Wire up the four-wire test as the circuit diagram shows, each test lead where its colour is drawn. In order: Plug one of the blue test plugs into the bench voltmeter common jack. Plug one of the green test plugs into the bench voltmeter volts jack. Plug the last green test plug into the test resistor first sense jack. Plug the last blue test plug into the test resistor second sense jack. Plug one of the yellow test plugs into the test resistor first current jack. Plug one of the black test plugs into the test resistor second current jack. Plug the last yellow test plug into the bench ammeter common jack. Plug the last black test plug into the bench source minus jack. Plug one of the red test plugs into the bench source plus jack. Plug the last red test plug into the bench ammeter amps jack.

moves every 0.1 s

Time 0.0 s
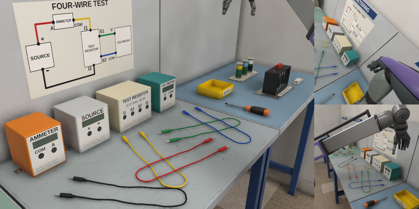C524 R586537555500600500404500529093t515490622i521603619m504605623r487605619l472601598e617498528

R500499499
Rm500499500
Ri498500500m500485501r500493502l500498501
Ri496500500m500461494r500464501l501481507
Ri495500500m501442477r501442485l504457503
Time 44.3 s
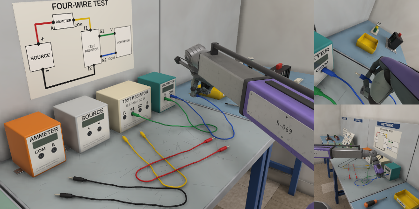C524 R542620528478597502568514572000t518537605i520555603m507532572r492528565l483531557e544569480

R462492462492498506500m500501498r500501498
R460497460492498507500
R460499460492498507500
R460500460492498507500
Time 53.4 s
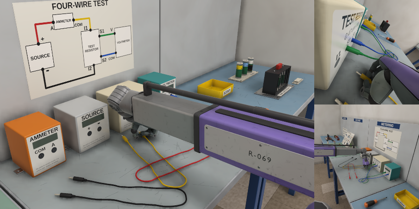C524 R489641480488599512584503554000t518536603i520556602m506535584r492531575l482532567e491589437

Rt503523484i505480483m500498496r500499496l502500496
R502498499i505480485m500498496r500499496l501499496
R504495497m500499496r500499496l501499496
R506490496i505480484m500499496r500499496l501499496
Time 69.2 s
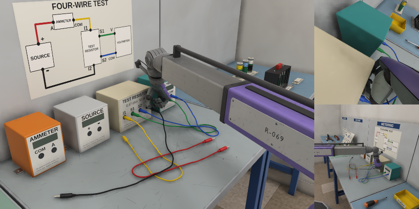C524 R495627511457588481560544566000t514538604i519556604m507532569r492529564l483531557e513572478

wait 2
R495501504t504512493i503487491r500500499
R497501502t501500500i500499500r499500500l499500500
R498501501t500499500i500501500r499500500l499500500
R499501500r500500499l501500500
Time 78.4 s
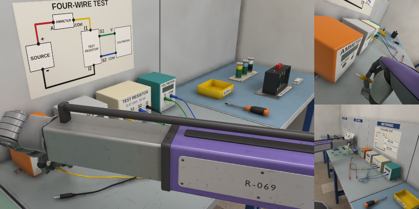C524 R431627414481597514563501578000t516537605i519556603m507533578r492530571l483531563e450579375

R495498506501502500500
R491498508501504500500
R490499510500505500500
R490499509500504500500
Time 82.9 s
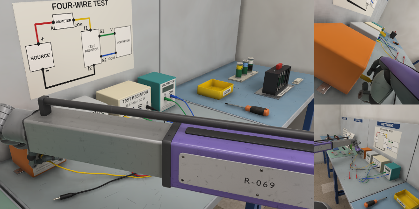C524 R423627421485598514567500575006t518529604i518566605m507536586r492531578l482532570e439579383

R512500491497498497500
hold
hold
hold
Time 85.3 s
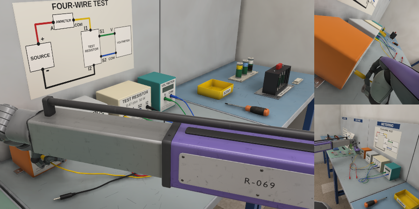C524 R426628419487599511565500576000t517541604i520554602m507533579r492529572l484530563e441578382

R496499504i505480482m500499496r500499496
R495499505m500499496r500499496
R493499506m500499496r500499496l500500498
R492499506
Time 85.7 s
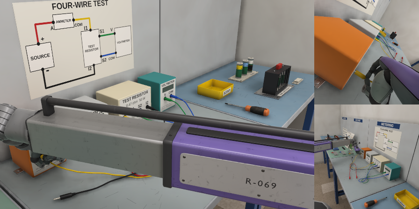C524 R425627419487599511566500576000t516541604i520554603m507532574r492528568l484530559e439579383

R492499506m500500497r500500497l500501499
R494500505
R494500505
Rm500501498r499501497
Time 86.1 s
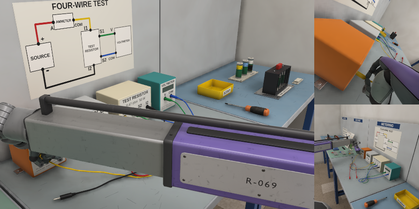C524 R424627420487599511566500575000t515541604i519554603m507532571r492528565l483531557e438578384

hold
R495501505
hold
Rm500500501
R496501503t505516488i503486488m500500503r500500502l500500502
R498501502t503500498i500501498m500502511r500501507l500500509
R499501501t502488500i498513502m499503511r500500509l500501509
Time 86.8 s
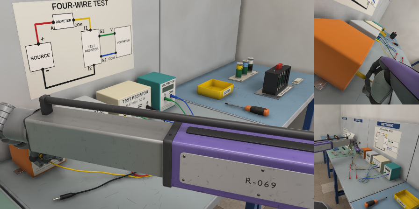C524 R424627420487599511566500575000t516541603i520555602m507533576r492529569l483531561e439578383

R500501501t502487499i498515502m499502508r499502510l499501511
R502500500t501485501i498516503
Rt500493501i499506501m500501503l500500504
Rt500497501m500501503r500501501l500501502
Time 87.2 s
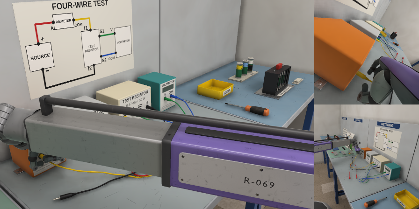C524 R424627420487599511565500576011t517526604i517571605m506535582r491531578l482532569e439578383

R501499500i500498500m500501503
Rm500501503
R503495498t500496500i500503500
R507488495500499500500i499504500m500501502
R512482491500493500500
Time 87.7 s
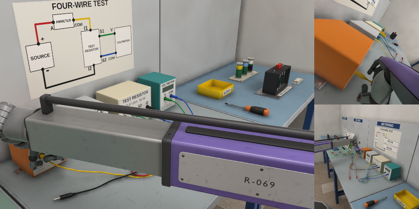C524 R425626419487599511565500576015t517524604i517572605m506536586r491531578l482532570e440577382

R517481489500483500500m500500501
R520483487499474501500t499499501i500501500
R521487485499470501500
R522492484499468501500
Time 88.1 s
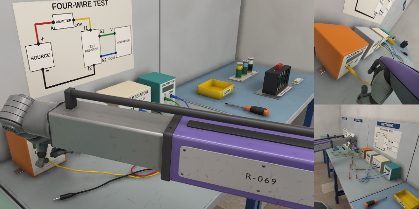C524 R430620414485599506544501590017t517522604i517574605m506536587r491531578l482532570e456571376

R522495483500467500500
R523500484499467500500
R521506485499467500500
R519512486499467501500
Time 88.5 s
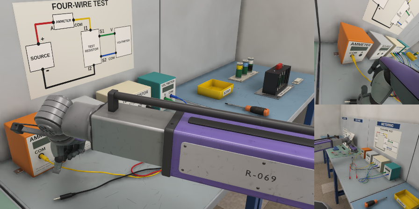C524 R439620407484599497495502600018t516522605i517574605m506536587r491531578l482532570e476571372

R518515487499469501500
R515516489499476500500
R512517491499484500500
R508514494499492500500
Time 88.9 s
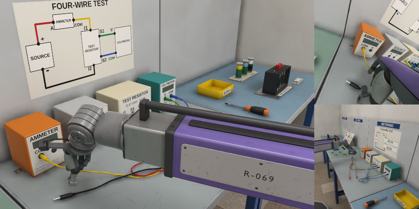C524 R444625402486599491463503593018t516522605i517574605m506536587r491531578l482532570e489577373

hold
R502502500
hold
hold
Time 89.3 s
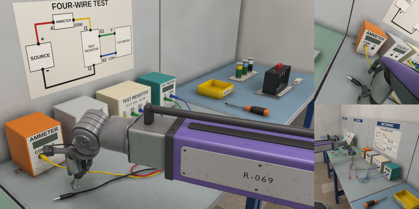C524 R446628401486598490459503591018t516522605i517574605m506536587r491531578l482532570e491578373

R498505499500499500500t500502499i500498500
R495511498t501505499i501495500
R493519497501498500500
R493522497501497501500t501504500i501495500
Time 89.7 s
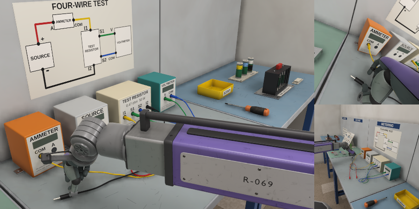C524 R444634400486599490457503590011t517526604i518570605m506536587r491531578l482532570e489582372

R495521497i500495500
R498516499i500495500
R500512500t500502500i500495499
R500508500t500503500i501495499
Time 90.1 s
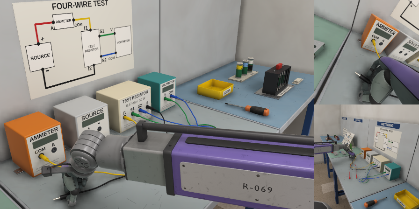C524 R442640400486598490456502590006t518529604i518564605m506536587r491531578l482532570e489588372

R501505500t500504500i501495499
Rt500504500i501495499
Ri501495499
Rt499504500i500495499
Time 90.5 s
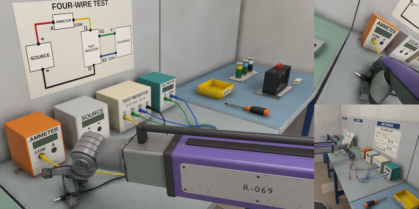C524 R443641399486598490456502590000t518532604i519558604m506536587r491531578l482532570e489589372

Rt499504500i500496499
Rt500505500i499500500
Rt500505497i501496497l501500500
Rt501514492i503487491m500499496r500499496l501499498
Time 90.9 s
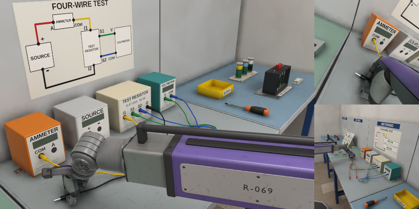C524 R443641399486598490456502590000t518535604i519557603m506536586r491531578l482532570e489589372

Rt502521486i505480483m500498496l502499496
R500498501t503521485i505479482m500498496r500499496
R501495500t503523483i505479482m500498496r500499496l502500496
R502489500i505480483m500498496r500499496l501499496
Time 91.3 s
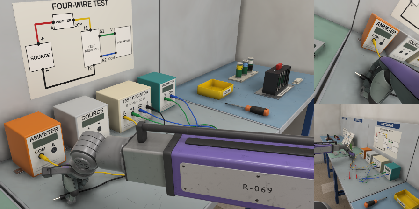C524 R443640399486598490456502590000t518536604i520555602m506534581r492530574l483531565e489589372

R503482499500501500500t503523483m500499496r500499496l501499496
R504472501500505500500i505479482m500499496r500499496l501499496
R506461504500512500500t503522482m500499496r500499496l501500496
R511458513500518500500i505479481m500499496r500499496
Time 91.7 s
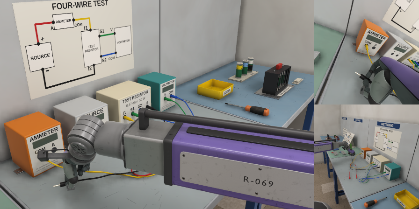C524 R444628400485598492466502594000t519537605i519555603m507532576r492529569l484530559e489580371

R515464525500523500500m500499496r500499496l500500498
R519475536501525500500m500499496r500500496l500500498
R520485543501526500500
R521491546501526500500m500500497r500500497l500501499
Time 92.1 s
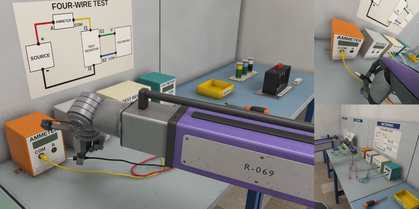C524 R452619414482598498499502600000t519537605i520555603m507531572r492529566l483530557e488571376

R522496548501527500500
R523499548501527499500m500501498r500500497
R523501548501527499500
R522503548501526499500
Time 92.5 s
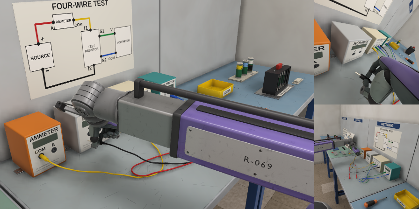C524 R461619433483598505534501594000t519537605i520555603m507532570r492528564l483531556e485571389

R521506547501526500500
R519510546501524499500
R516516543501520499500
R509518535501514499500
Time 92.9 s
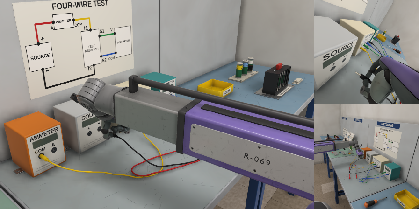C524 R468624450486599510560501580000t519537605i520555603m507532570r492528564l483531556e482574405

R500516523500507500500
R496510513500503500500
R497505506
hold
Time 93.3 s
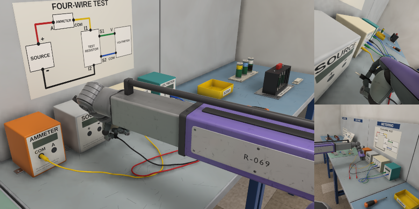C524 R467627455487599510564500577000t519537605i520555603m507532570r492528564l483531556e479578412

hold
hold
R497498501
R494498504
R491498506501501500500
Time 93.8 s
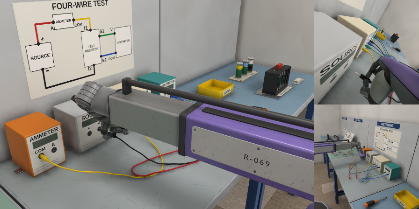C524 R465627456487599511564500577000t519537605i520555603m507532570r492528564l483531556e478578413

R490498508501502501500t502522481
R490498508
R492499507
R494499505500501500500
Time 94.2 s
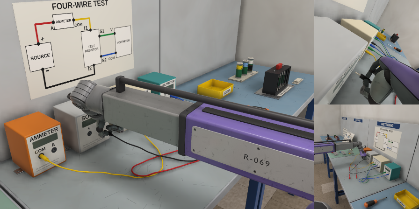C524 R461627460486598512565500576000t519537605i520555603m507532570r492528564l483531556e474578415

R495499504
R496499504
R496499503
R497499503
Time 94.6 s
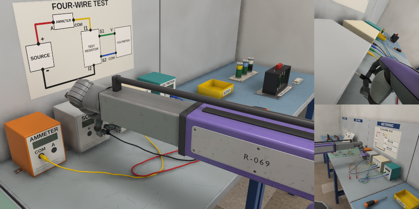C524 R459627461487598512566500575000t519537605i520555603m507532570r492528564l483531556e471578417

R497499503
hold
hold
R500499500
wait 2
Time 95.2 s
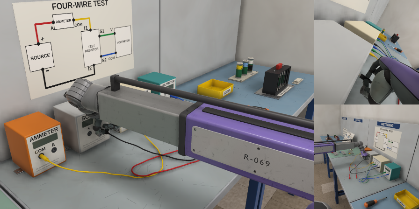C524 R459627462487598512566500575000t519537605i520555603m507532570r492528564l483531556e470578418

R498499502
R495499504
R493499506501501501500
R493500506501502501500
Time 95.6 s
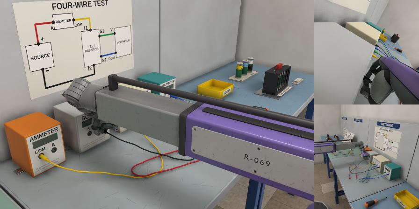C524 R457627463486598512567500575000t518537605i519555603m507532570r492528564l483531556e469578419

R493500506
R491500507501501501500
R490500508
R491500507
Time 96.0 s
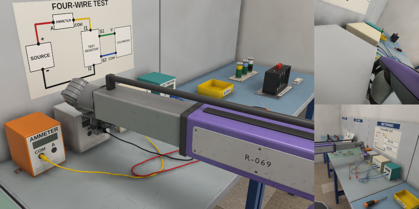C524 R456627465486598514568500573000t515538605i519556604m507532570r492528564l483531556e467579421

R491500506
R492500506
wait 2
R495500503t504512493i503487491r500500499
R497500502t501500500i500500499r501500500
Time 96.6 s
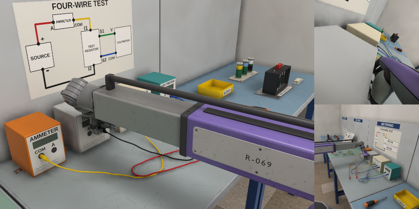C524 R455627465485598514568500573000t514538605i519556604m507532570r492528564l483531556e466579421

R499500501t500499500i500501500r499500500
R500501500r499500500
Rt500499499i500500501
Rt500498500i500501501
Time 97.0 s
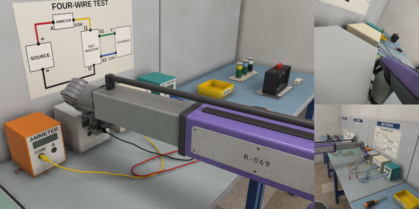C524 R455627465485598514568500574000t513536605i519558604m507532570r492528565l483531556e467578420

Rt500494500i499505501m500500501
Rt501490499i498510501m500500503r500500503l500500502
Rt503489500i498513501m500502511r500502509l500500505
Rt504495500i499508500m500501507l500500508
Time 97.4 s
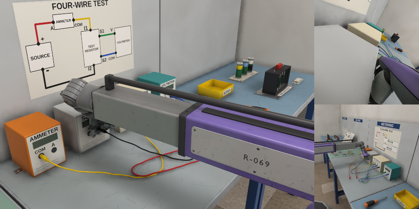C524 R455627465485598514568500574010t515526604i517569605m507533576r492529570l483531559e467579421

R502497499t503500500i500501500m500503511r500502508l500501510
R507490496t501499500i500501500m499503508r500501506l499501509
R514483493500502500500t500496500i500503500m499502507r500501503l500500502
R528479493499508501500r500501502l500501502
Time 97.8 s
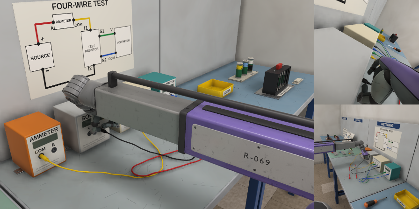C524 R458623463486598514569500572015t517524604i517572605m506536585r492531577l482532568e469576419

R542479495499515502500l500501503
R550485498498522502500m500501501
R553492501498528502500l500500502
R554496503498531503500
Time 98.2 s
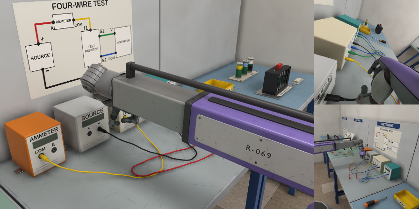C524 R477618462487598516588504548017t517522604i517573605m506536587r492532578l482532570e480570421

R554498504498531503500
R554499503499531503500
R554500503499530503500
R554500503500530504500
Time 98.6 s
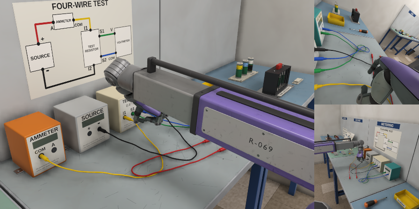C524 R499618463489597520599510508018t517522604i517574605m506537587r492532578l482532570e493569428

R554500503501530505500
R553500502502530505500
R554500502503530506500
R553502503503530506500
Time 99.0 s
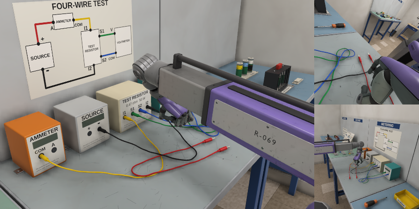C524 R520618464490596528593519469018t517522604i517574605m506537587r492532578l482532570e510568434

R552506503502529505500
R550513503501526503500
R547519503500522501500
R535521502497515499500
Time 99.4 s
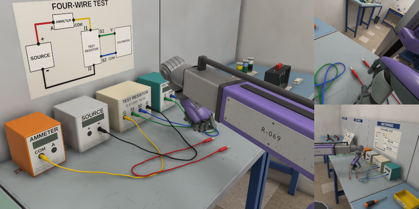C524 R539624465497595531577523440018t517522604i517574605m506537587r492532578l482532570e528571440

R523519501495508497500
R510511501
R504504500
hold
hold
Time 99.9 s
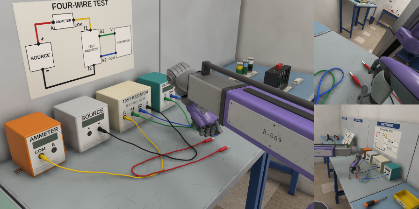C524 R543628465500596528575518436018t517522604i517574605m506537587r492532578l482532570e532576444

hold
hold
hold
R499499500
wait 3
